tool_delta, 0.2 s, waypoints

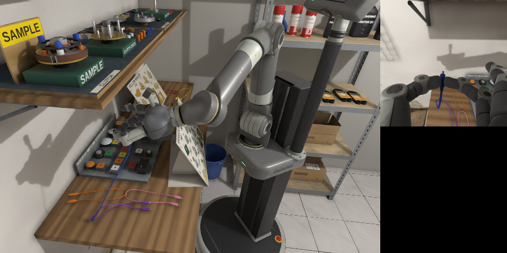R -205 405 577, -94 34 9, 11 4 99, 3, tips 0 -16 159, 30 95 176, 0 10 161, -30 94 176. Base. Camera 1714, 1 56 83, 100 -2 0

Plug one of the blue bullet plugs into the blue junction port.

R535512481497498509497t500519487i500499500m500471477r500501499 B500500500
